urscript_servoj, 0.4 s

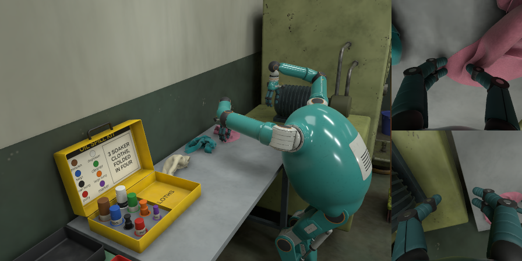R joints 122 103 -67 114 116 -106 -38, 400 -357 1048, -1 0 -100, 16 99 0, 59, tips 0 -38 146, 12 38 147, -12 37 147. L joints 119 20 -77 54 -87 90 -29, 582 -68 868, 0 0 -100, 4 -100 0, 35, tips 0 26 146, 12 -25 146, -12 -25 146. Torso joints 383. Base. Camera -412 1448 1643, 59 -72 -37, -79 -61 -6
servoj([2.1251, 1.8053, -1.1775, 1.9825, 2.0210, -1.8552, -0.6664]) # right
rq_move(136) # right
set_thumb([0.000, -0.038, 0.146]) # right
set_index([0.012, 0.038, 0.147]) # right
set_middle([-0.012, 0.037, 0.147]) # right
servoj([2.0823, 0.3506, -1.3367, 0.9402, -1.5162, 1.5667, -0.4988]) # left
rq_move(185) # left
set_thumb([0.000, 0.026, 0.146]) # left
set_index([0.012, -0.025, 0.146]) # left
set_middle([-0.012, -0.025, 0.146]) # left
set_torso([0.383])
set_base([0.000, 0.000, 0.0000])

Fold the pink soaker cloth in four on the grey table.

set_index([0.012, 0.037, 0.147]) # right
set_middle([-0.012, 0.038, 0.147]) # right
servoj([2.0785, 0.3519, -1.3384, 0.9542, -1.5182, 1.5632, -0.4869]) # left
set_thumb([0.000, 0.027, 0.146]) # left
set_index([0.012, -0.026, 0.147]) # left
set_middle([-0.012, -0.026, 0.147]) # left
